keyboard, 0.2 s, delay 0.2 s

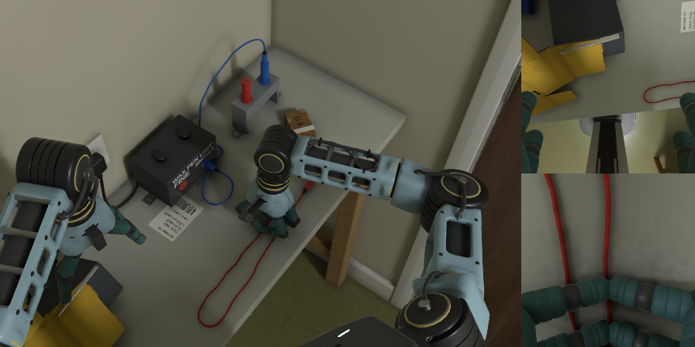R 11 1098 643, -8 99 -12, -81 1 58, 0, tips 19 -5 109, 19 6 109, -19 7 109, -19 -5 109. L -238 824 431, 0 100 0, 70 0 71, 112, tips 19 66 131, 19 -66 131, -19 -66 131, -19 66 131. Base. Camera 1093, 0 82 58, 100 0 0

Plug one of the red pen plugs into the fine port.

R> a7 w5 q4
